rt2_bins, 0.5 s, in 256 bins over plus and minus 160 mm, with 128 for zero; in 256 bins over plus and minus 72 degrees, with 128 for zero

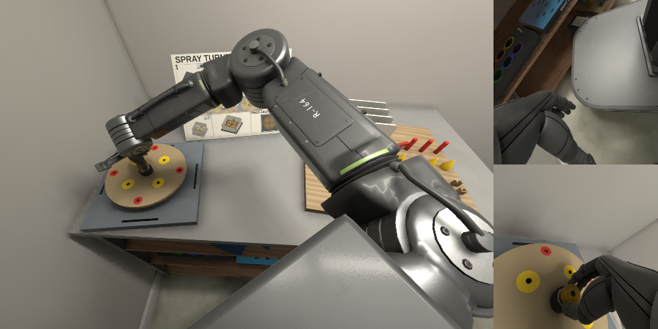R 584 31 920, -1 -1 -100, 99 14 -1, 21, tips 13 22 104, 21 57 106, 5 56 105, -8 35 47, -18 34 43. L 110 258 432, -30 35 -89, -57 68 46, 81, tips 13 10 103, 18 -89 104, 3 -90 105, -11 -90 102, -24 -88 86. Base. Head -32 52. Camera 118 -39 1375, 52 -33 -79, -53 -85 0

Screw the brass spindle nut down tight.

0 128 127 127 127 128 50 234 128 128 128 128 128 128 129 129 128 128 128 128 128 128 128 128 128 128 128 128 128 0 128 128 128 128 128 128 128 128 128 128 128 128 128 128 128 128 128 128 128 128
